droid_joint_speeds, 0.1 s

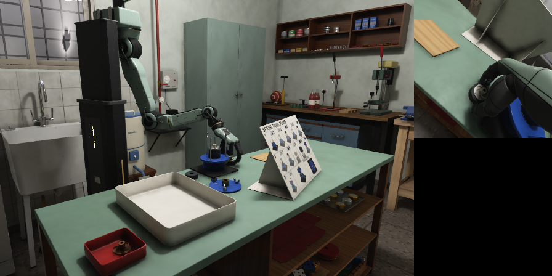R joints 73 13 93 -14 -72 22, 221 -569 34, 0 1 -100, -10 -100 -1, 69, tips 20 12 149, 30 100 150, 8 100 150, -13 48 79. Torso joints 682. Base. Camera -1015 -1227 457, 82 53 -22, 55 -84 0

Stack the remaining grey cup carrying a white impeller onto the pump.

[0.00, 0.00, -0.10, -0.01, 0.10, 0.03, 0.40, 0.000, 0.000, 0.000, 0.000, 0.000, 0.000, 0.000, 0.000, 0.000, 0.000, 0.000, 0.000, 0.000, 0.000, 0.000, 0.00]
